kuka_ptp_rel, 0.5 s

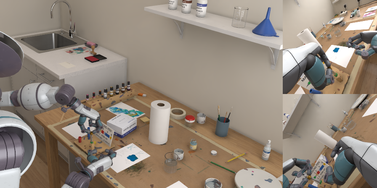R joints 14 5 -18 123 8 -22 84, 615 18 858, 53 85 -4, 85 -53 -5, 21, tips 24 29 133, 25 87 135, 8 55 93. L joints 68 54 -46 123 55 -64 22, 645 139 884, 2 -9 -100, -81 59 -7, 1, tips 24 -42 133, 27 -71 135, 9 -55 79. Torso joints 421. Base. Camera -171 -1099 1854, 61 66 -44, 75 -66 5

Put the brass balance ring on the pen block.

R: GRIP(21.4)
L: PTP_REL {A1 -1.43, A2 -0.21, A3 -0.46, A4 -0.70, A5 -1.33, A6 1.42, A7 -0.42}
L: GRIP(0.0)
